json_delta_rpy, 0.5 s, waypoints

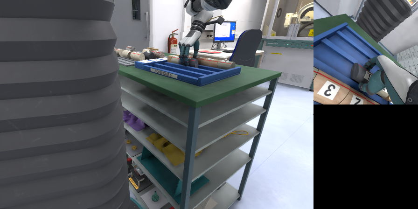R 289 -508 920, 4 -7 -100, -43 90 -8, 42, tips 15 19 124, 23 76 125, 6 76 125, -10 43 56, -22 42 51. Base. Camera -456 -149 1060, 88 -23 -41, -25 -97 1

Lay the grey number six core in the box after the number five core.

{"arm": {"position": {"x": 0.2, "y": 0.2, "z": -1.7}, "rotation": {"roll": -0.1, "pitch": -0.2, "yaw": 0.0}, "grip": 0.54, "thumb": {"thumb_x": -0.2, "thumb_y": -5.3, "thumb_z": 0.1}, "index": {"index_x": 0.3, "index_y": 5.3, "index_z": -0.3}, "middle": {"middle_x": -0.3, "middle_y": 5.2, "middle_z": 0.0}, "ring": {"ring_x": -0.3, "ring_y": -0.6, "ring_z": 0.2}, "little": {"little_x": 0.4, "little_y": 0.0, "little_z": 0.0}}}
